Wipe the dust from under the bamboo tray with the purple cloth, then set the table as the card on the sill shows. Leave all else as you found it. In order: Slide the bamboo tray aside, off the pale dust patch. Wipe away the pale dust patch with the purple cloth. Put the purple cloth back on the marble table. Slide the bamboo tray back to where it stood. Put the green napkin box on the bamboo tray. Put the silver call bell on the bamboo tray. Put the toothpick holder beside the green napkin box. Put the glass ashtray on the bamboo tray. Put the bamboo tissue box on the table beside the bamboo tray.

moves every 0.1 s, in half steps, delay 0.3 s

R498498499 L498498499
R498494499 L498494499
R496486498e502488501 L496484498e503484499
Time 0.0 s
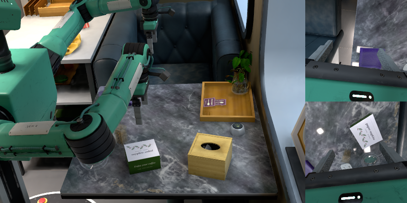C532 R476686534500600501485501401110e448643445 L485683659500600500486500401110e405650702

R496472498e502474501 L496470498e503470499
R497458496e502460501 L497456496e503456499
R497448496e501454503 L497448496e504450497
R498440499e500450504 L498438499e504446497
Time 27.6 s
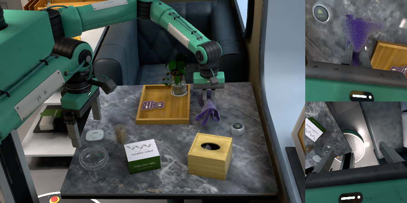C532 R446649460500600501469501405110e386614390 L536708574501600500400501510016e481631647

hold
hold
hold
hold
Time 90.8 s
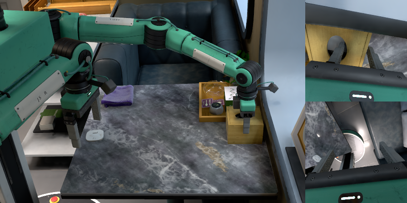C532 R446649460500600501469501405110e387614390 L564716545500600500490500400056e491642601

L496464501e502478499
L487440503
L472428505
L444432508
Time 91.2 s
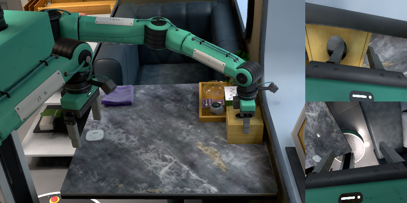C532 R446649460500600501469501405110e387614390 L564715545500600500490500400056e491642601

L419446509
L406456510e492470576
L402462511499500502540e488470567
L400466510499500502540
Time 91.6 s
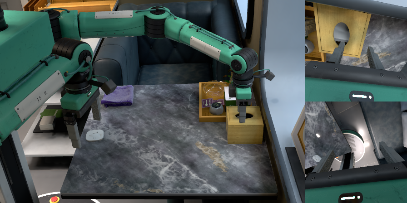C532 R446649460500600501469501405110e387614390 L559702545500600500490500400056e491634610

L400470510499500502540
L406472510499500502520
L416476510
L436484507e491488525
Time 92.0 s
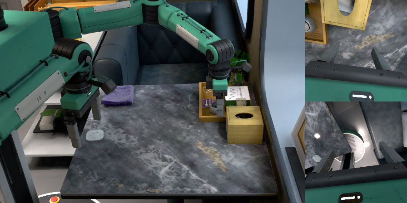C532 R446649460500600501468501405110e387614390 L539694547501600500490500401090e489628626

L455490504
L477494502
hold
hold
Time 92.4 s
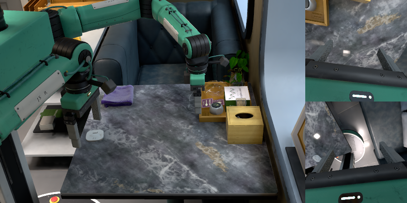C532 R446649460500600501469501405110e387614390 L522690549501600500490500401110e486625635

hold
hold
hold
hold
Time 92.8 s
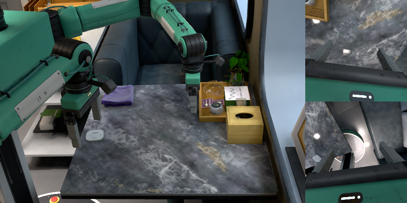C532 R446649460500600501469501405110e387614390 L520689550500600500490500400110e486624636

hold
hold
hold
hold
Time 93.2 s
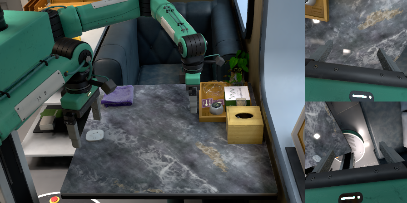C532 R446649460500600501469501405110e387614390 L520689549500600500490500401110e486624636

hold
hold
hold
hold
